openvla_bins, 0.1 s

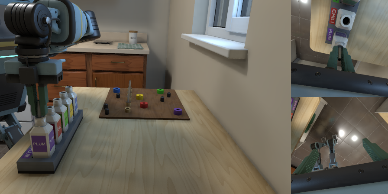R -544 -60 459, -4 95 32, -60 23 -76, 110. L -258 31 554, -4 95 32, 100 2 7, 10. Base. Camera 1153, 4 -95 -32

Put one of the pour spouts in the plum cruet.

128 128 128 128 128 128 255 128 128 128 128 128 128 52 128 128 128
